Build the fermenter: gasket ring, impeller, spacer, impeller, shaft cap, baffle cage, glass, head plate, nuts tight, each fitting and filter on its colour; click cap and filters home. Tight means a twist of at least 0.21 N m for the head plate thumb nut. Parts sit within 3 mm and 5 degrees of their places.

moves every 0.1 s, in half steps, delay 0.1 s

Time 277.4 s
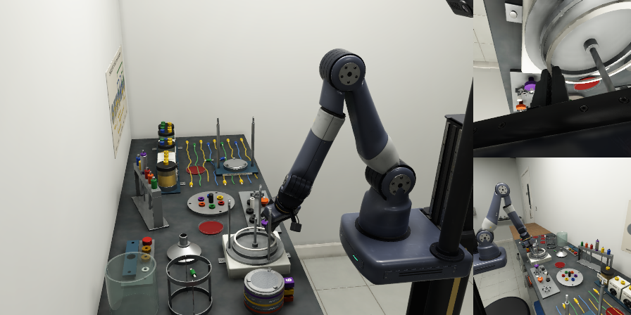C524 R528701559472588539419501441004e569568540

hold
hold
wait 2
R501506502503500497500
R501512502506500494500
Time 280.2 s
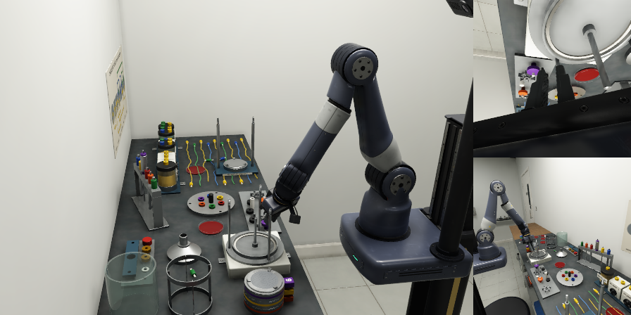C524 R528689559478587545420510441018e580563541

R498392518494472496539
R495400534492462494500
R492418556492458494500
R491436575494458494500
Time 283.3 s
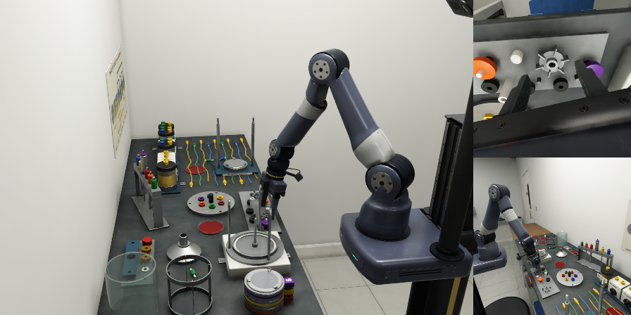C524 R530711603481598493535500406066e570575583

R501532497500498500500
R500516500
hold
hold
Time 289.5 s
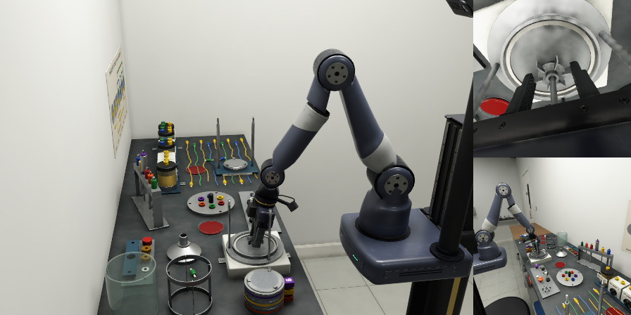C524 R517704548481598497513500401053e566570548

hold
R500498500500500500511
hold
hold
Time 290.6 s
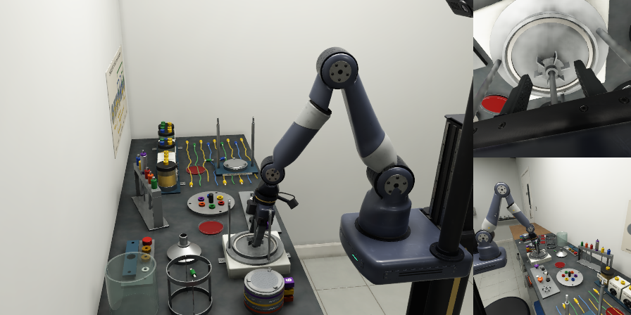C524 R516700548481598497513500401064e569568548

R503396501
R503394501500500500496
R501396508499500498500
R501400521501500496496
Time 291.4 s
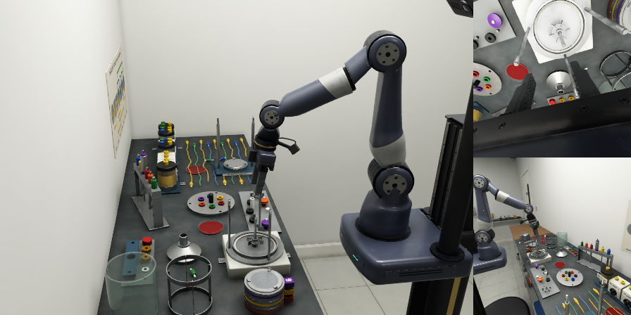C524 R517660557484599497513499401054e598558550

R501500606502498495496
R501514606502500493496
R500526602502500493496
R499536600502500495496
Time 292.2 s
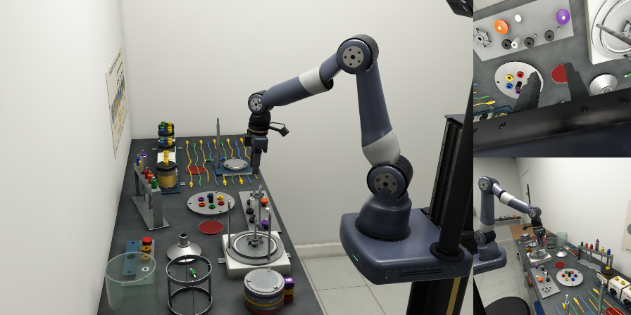C524 R517668600492600498514499401038e583563565

R501574574502500495496
R500582566502500495496
R502590552502500495500
R503588537502500495500
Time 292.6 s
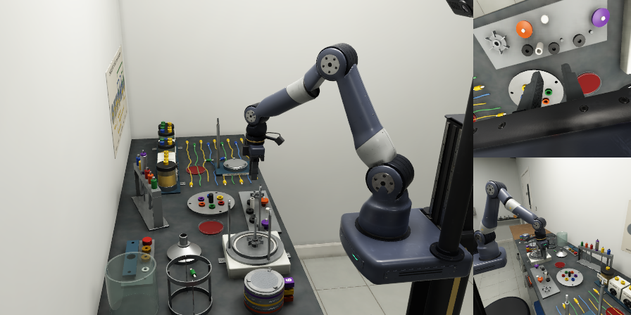C524 R517684617497600499514499401030e572572578

R500570519
R501548508501498497500
R503522501
hold
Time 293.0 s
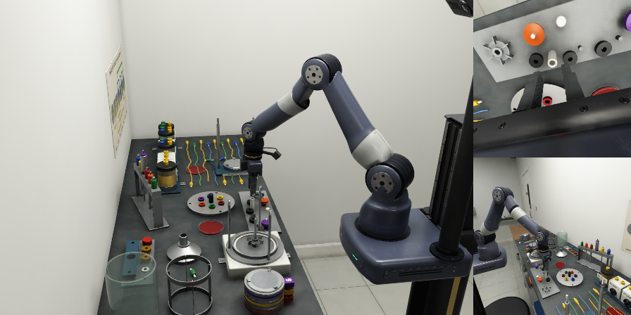C524 R518700622500600499515499401030e564580586

hold
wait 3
R501498497
hold
hold
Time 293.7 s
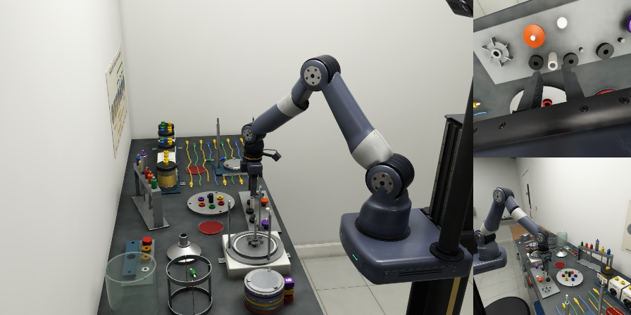C524 R518700622500600500515500401030e564580585

hold
R501514497
R501530497500502500500
R502540499
R500540500
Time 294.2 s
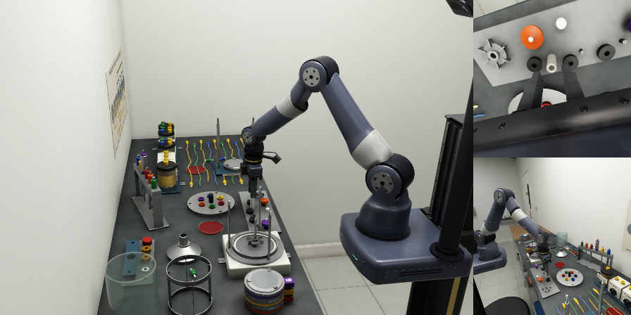C524 R518704622500600500514500401030e563582586

R502538499
R502530499
R502516499
hold
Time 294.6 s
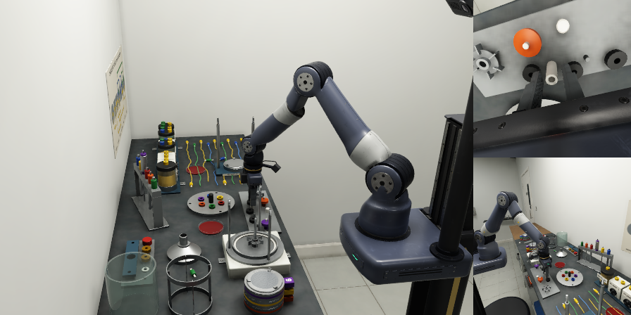C524 R518712622500600499514499401030e560586589

hold
R502498499500500500496
hold
R502500499500500500496
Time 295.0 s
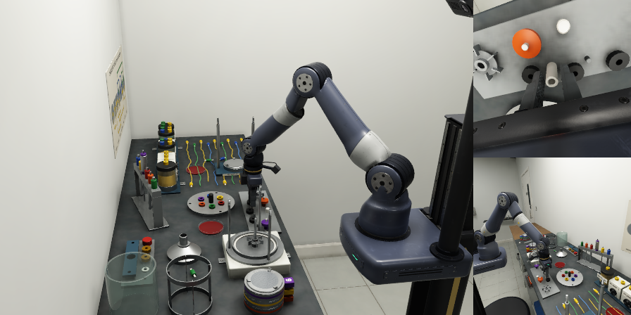C524 R518712622500600500514500401026e559587589

hold
R500498500500500500496
hold
R501498497500500500496
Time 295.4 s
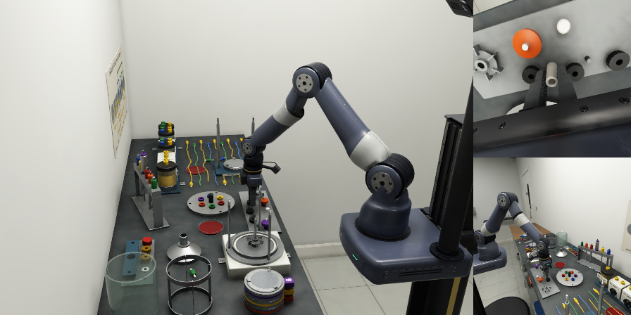C524 R518712622500600500514499401018e559587589

R501500497
R502500499500500500496
hold
R502500499501500502496
hold
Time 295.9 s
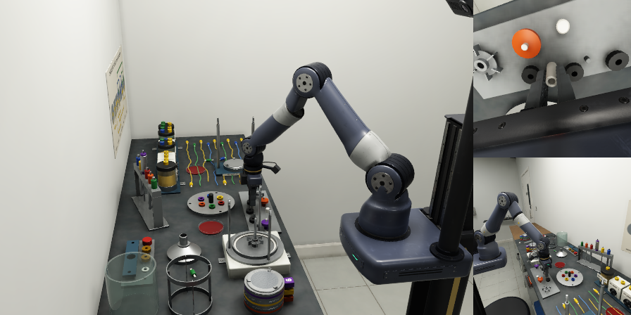C524 R518712622500600499514499401015e559587589

hold
R500486500
R502468499
R502438493
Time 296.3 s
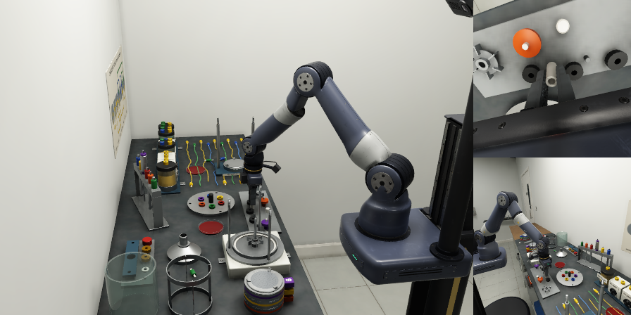C524 R518710622500600500514500401015e560586589

R502418482
R499410462
R502412444
R502414434499500498500
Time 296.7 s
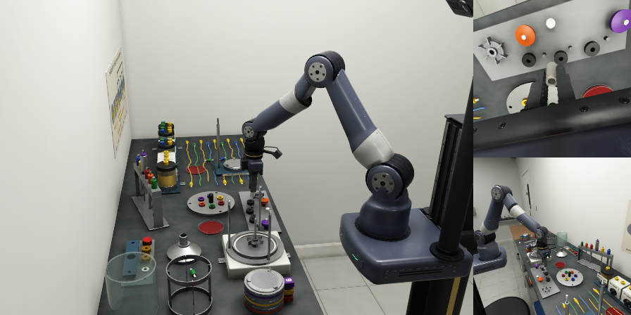C524 R518693616499600500514500401015e567577582

R501418430
R499422426
R501426423500502500500
R500428422
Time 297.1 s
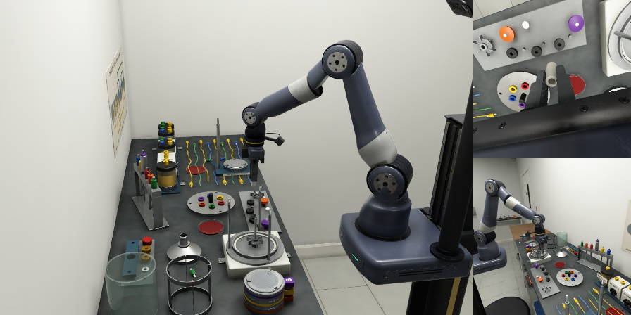C524 R517676601500600500514500401015e576567569

R501430417
R502434415
R501438413
R500444411
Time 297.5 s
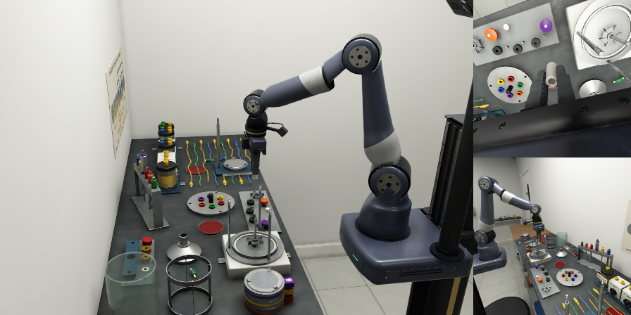C524 R517661583500600501513501401015e586561558

R499452407498502501500
R499468401
R498488399
R500526409
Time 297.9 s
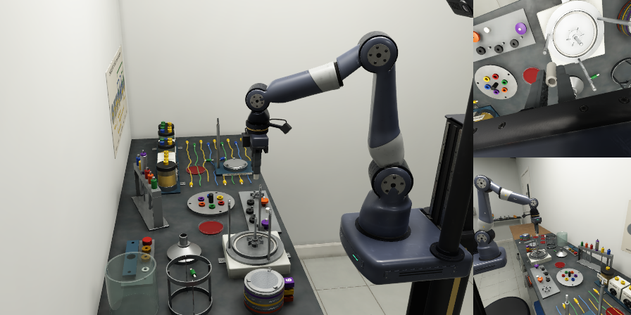C524 R517652562500600501512501401015e593559551

R499560426497500499500
R499584454
R498590477
R500572494
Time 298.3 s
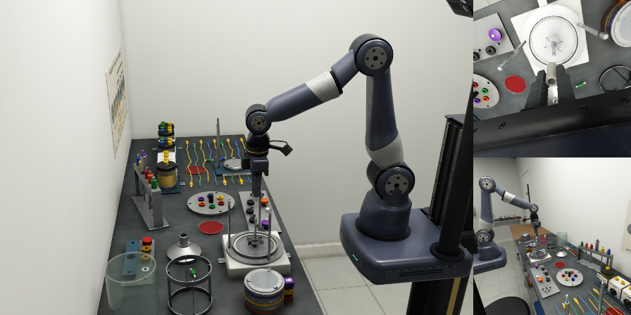C524 R516668548501600500512500401015e586561548

R502548499
R503522501
R501506502
hold
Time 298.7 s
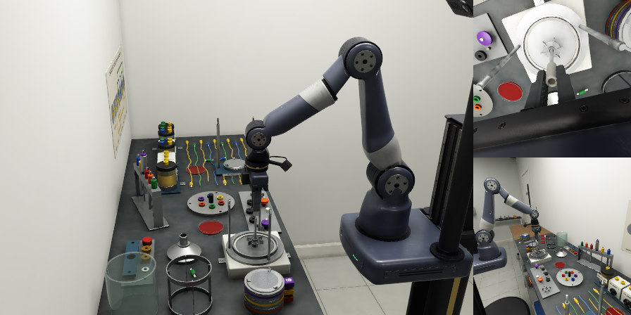C524 R517675548500600500512500401015e582562548

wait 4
R501500502
hold
hold
hold
R503508501
R503518501500502500500
R500522500
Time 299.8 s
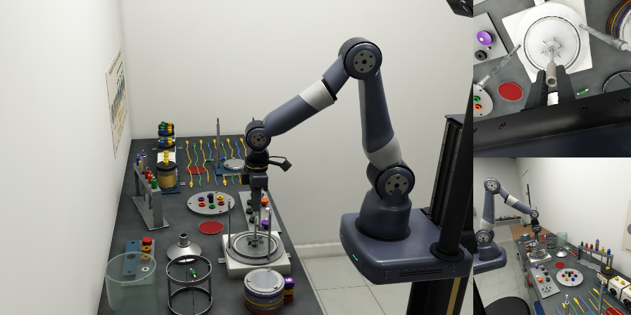C524 R516675548500600500512500401015e582562548

R500526500
R503538501
R501552502
R500560500
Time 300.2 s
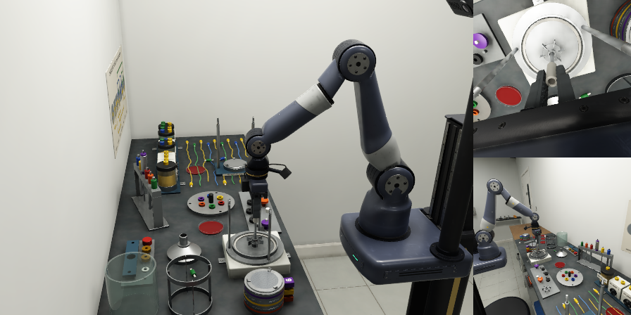C524 R517682548500600500511500401015e577564548

R502558499
R503542501
R503526501
hold
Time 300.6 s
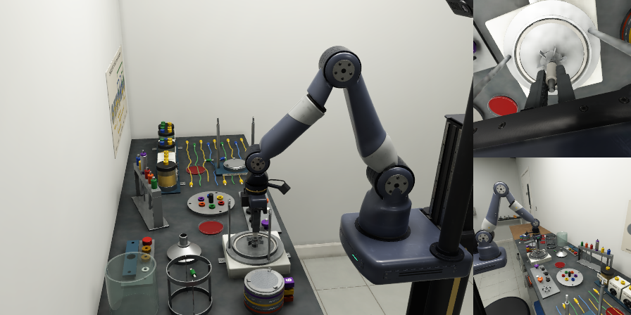C524 R517694548500600500511500401015e569568548

hold
hold
R503500501500500500511
hold
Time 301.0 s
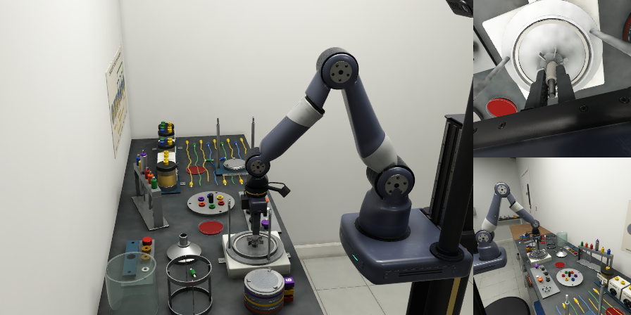C524 R517695548500600500511500401015e568569548

hold
R500498500
hold
hold
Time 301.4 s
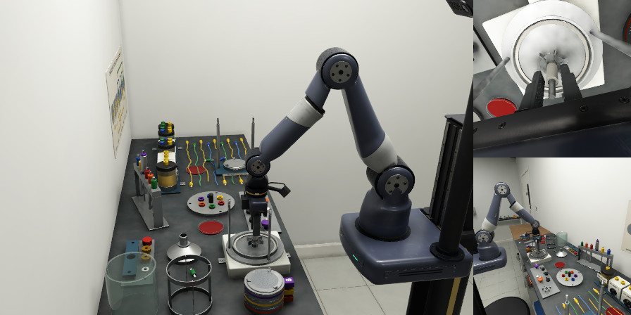C524 R517695548500600500511500401026e568569548

hold
R501482502
R501460502
R503430501
R503408501500498500540
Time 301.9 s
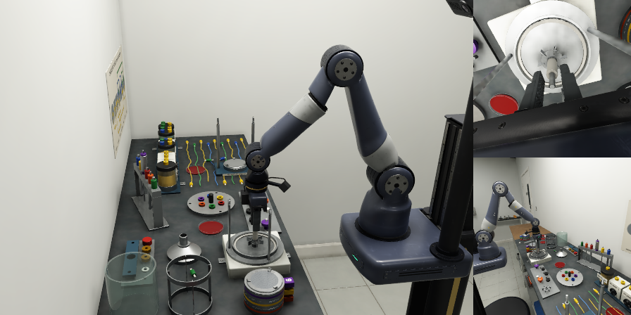C524 R517690548500600500511500401026e571567548

R503396508500496500500
R504398518500494500500
R503406539500494500500
R505422564500492500500
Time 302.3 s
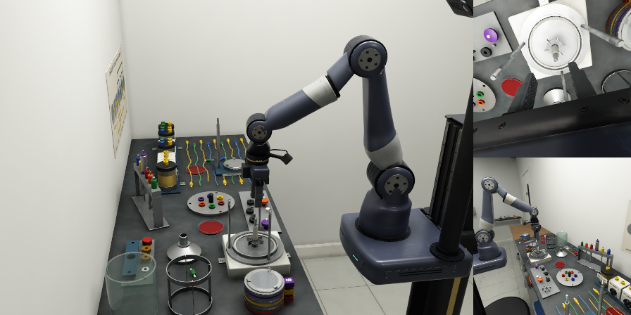C524 R517668550500600500515500401053e585561548

R506446585500492500500
R507468599500492500500
R507492606502492499500
R507508606502492499500
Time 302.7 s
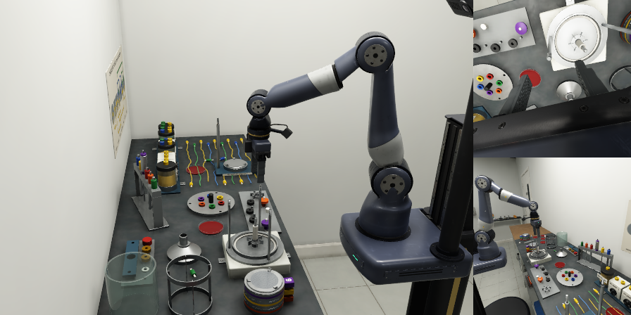C524 R518657569499600499521499402066e592559552

R507520606502492499500
R507526606502492499500
R506534602502492499500
R505538600502492499500
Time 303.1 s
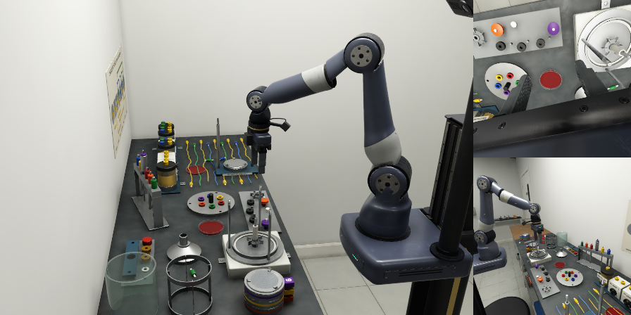C524 R520662592500600499527499404066e588561559

R507544599502492499500
R507548597500492500500
R505552594500492500500
R507554591502492499500
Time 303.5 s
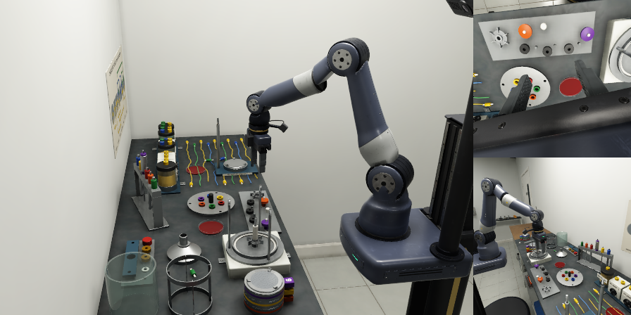C524 R521672613500600499532499405066e580566570

R506558589503492501500
R506562585503492501500
R506568583502492499500
R506572576500492500500
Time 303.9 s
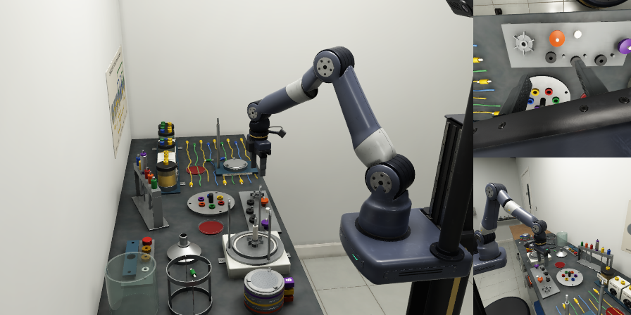C524 R523687634500600499539499408066e572577587

R505578568501492502500
R503580556503494501500
R502564535502496499500
R501544515502496499500
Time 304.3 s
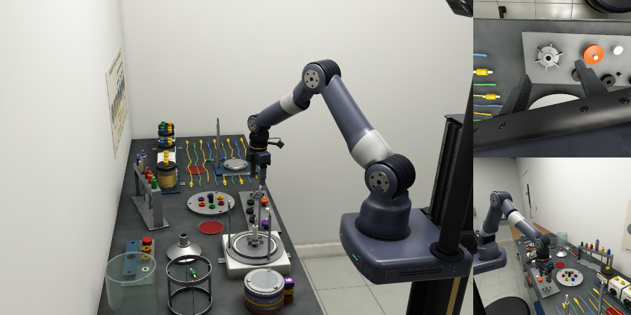C524 R524702646500600499543499410066e567586597

R501520504
R502506499
hold
hold
hold
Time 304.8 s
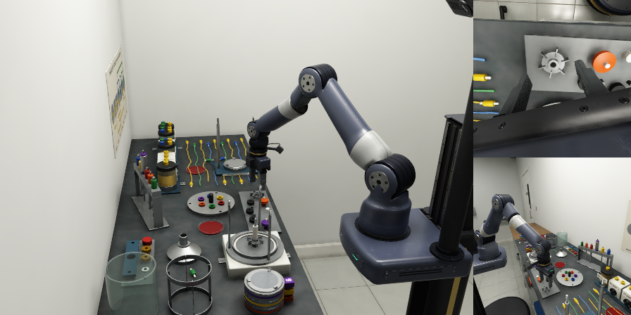C524 R524706647500600500544500410066e566590600

hold
R501498497
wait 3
R501512497498500501500
R501526496
R499536498
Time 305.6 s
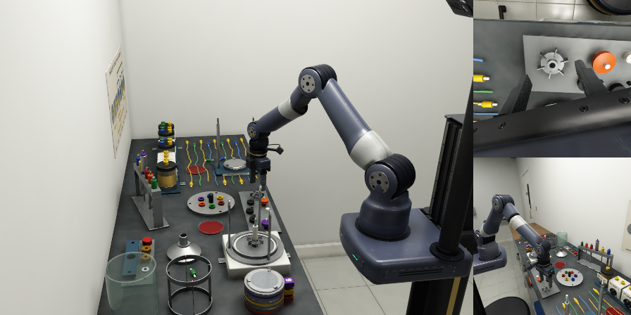C524 R524708647500600499544499410066e565590600

R499540498
R501536497
R501528497
R502514499
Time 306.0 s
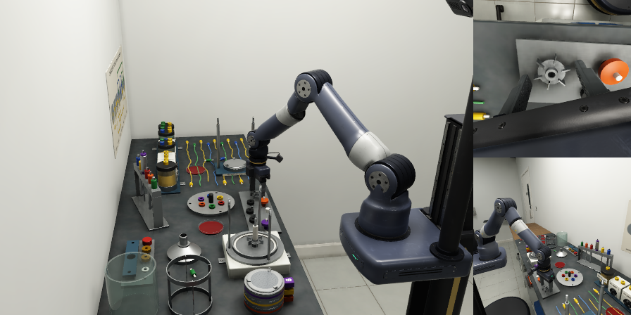C524 R524716646500600499544499410066e563595603

hold
hold
R499498498500500500496
hold
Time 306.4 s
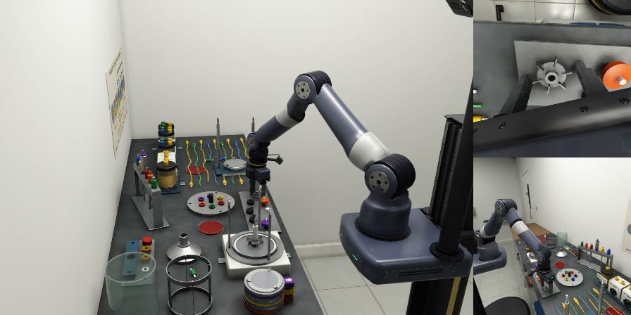C524 R524717646500600499544499410062e562596603

R502498499500500500496
hold
R502498499501500502496
hold
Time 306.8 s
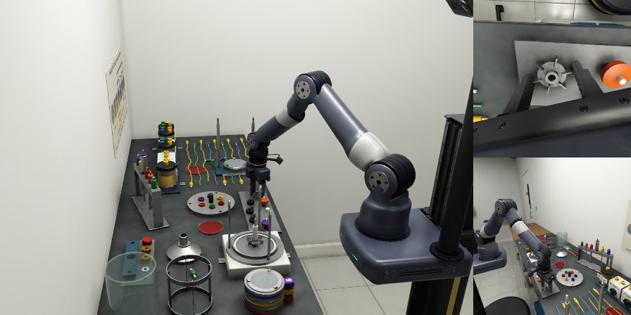C524 R524717647500600499544499410054e562596603

R501500497500500500496
hold
R499500498500500500496
hold
R502500499500500500505
R502500499
hold
R502496499
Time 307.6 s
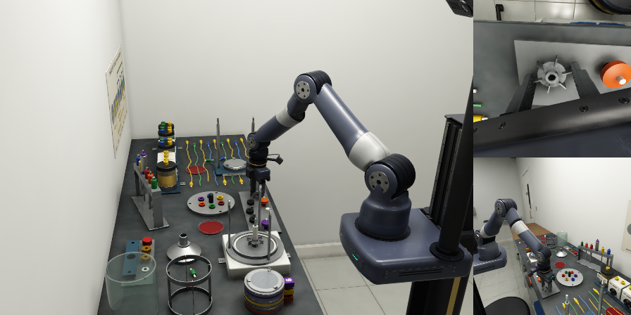C524 R524717646500600499544499410053e562596603

R502484499
R501466496
R499442479500504500500
R498422458500506500500
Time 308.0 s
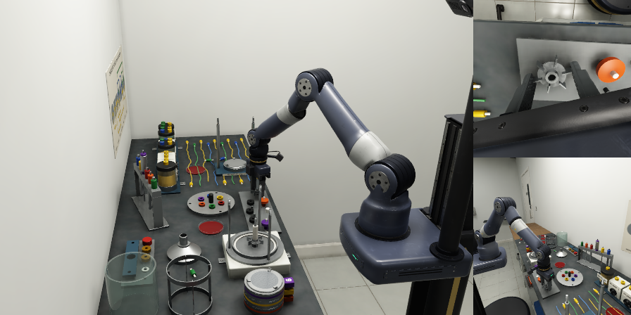C524 R524712646500600499544499410053e563594602

R498416439500506500500
R497418425500508500500
R496422417500508500500
R495426415500508500500
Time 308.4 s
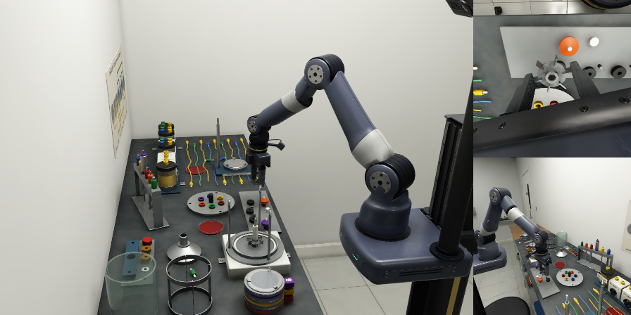C524 R523693630500600500538500408053e570577587

R495430415497508499500
R496430410497508499500
R495434408498508501500
R495436408500508500500
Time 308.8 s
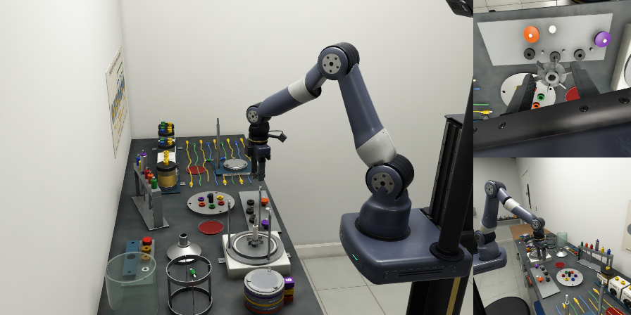C524 R521679613500600500533500406053e575570576

R495440408499508498500
R494442405498508501500
R493448403498508501500
R495450400498508501500
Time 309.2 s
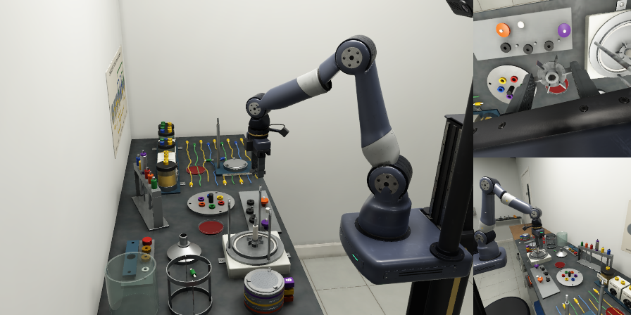C524 R520667593500600500527500404053e583563563

R494458398497508499500
R493464394498508501500
R493478394500508500500
R494492392499508498500
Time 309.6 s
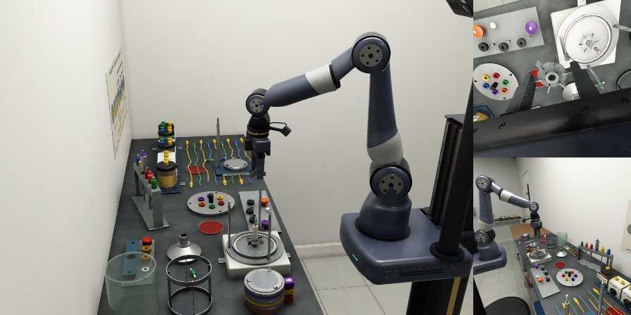C524 R518658571500600500521500402053e591559554

R493524401497508499500
R494554415498506501500
R495578443498506501500
R497588467498508501500
